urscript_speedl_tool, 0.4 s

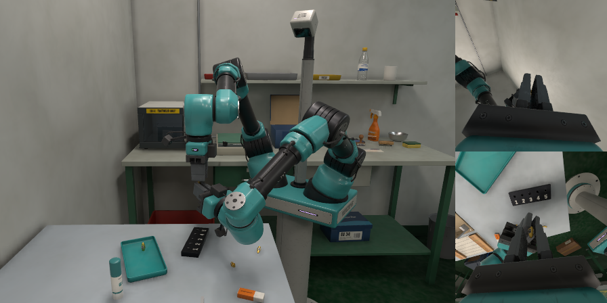R -78 306 902, 0 100 0, 15 0 99, 19. L -78 349 902, -67 -23 70, -72 0 -69, 7. Camera 526, 0 25 97, 100 -1 0

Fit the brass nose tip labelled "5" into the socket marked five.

speedl(in_tool([0.002, -0.001, 0.011, 0.00, 0.00, 0.00]), a=5) # right
rq_move(255) # right
speedl(in_tool([0.000, 0.000, 0.000, 0.00, 0.00, 0.00]), a=5) # left
rq_move(255) # left
